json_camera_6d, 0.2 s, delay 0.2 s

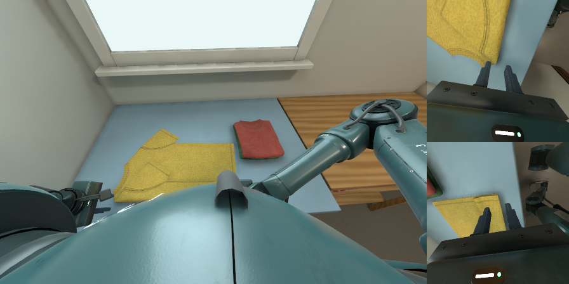R 82 198 474, -1 38 93, 1 93 -38, 32. L -353 201 473, 0 38 92, 0 92 -38, 30. Base. Head 5 52. Camera 565, 0 -62 -79
{"right": {"position": [0.082, 0.198, 0.474], "rotation": [1.000, -0.002, 0.010, 0.006, 0.925, -0.380], "gripper": 0.032}, "left": {"position": [-0.353, 0.201, 0.473], "rotation": [1.000, 0.002, -0.002, -0.003, 0.925, -0.380], "gripper": 0.030}, "base": [0.000, 0.000, 0.000], "head": [0.088, 0.907]}

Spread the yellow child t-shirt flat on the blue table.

{"right": {"position": [0.081, 0.175, 0.463], "rotation": [1.000, -0.005, 0.007, 0.008, 0.878, -0.479], "gripper": 0.032}, "left": {"position": [-0.351, 0.179, 0.462], "rotation": [1.000, 0.002, -0.001, -0.003, 0.879, -0.477], "gripper": 0.033}, "base": [0.000, 0.000, 0.000], "head": [0.089, 0.906]}
